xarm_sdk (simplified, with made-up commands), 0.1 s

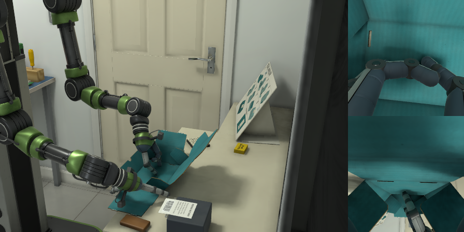R 555 -131 783, 7 66 -75, -99 -1 -10, 126, tips 0 -103 127, 12 102 129, -12 102 129. L 562 24 803, 45 6 -89, -3 -100 -8, 20, tips 0 32 146, 12 22 98, -12 -31 147. Base. Camera 1027 -1195 1563, -29 88 -39, 95 32 1
right.set_servo_cartesian([555.0, -131.0, 782.9, -172.4, 41.1, -84.6])
right.set_gripper_position(850)
right.move_thumb(0.0, -103.1, 126.8)
right.move_index(11.5, 102.0, 129.0)
right.move_middle(-11.5, 101.5, 129.1)
left.set_servo_cartesian([562.2, 24.3, 803.2, -175.0, -26.6, -3.9])
left.set_gripper_position(135)
left.move_thumb(0.0, 32.4, 146.0)
left.move_index(11.5, 21.6, 97.6)
left.move_middle(-11.5, -31.0, 146.7)
base.move(0.0, 0.0, 0.0)

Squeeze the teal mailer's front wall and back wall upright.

right.set_servo_cartesian([558.7, -103.7, 773.5, -172.6, 41.7, -85.4])
right.move_thumb(0.0, -103.1, 127.0)
right.move_index(11.5, 102.2, 128.8)
right.move_middle(-11.5, 101.9, 128.7)
left.set_servo_cartesian([561.6, 25.6, 792.1, -173.4, -25.9, -4.3])
left.set_gripper_position(202)
left.move_thumb(0.0, 42.7, 147.8)
left.move_index(11.5, 21.5, 96.9)
left.move_middle(-11.5, -30.8, 146.7)
base.move(0.1, -0.1, 0.0)
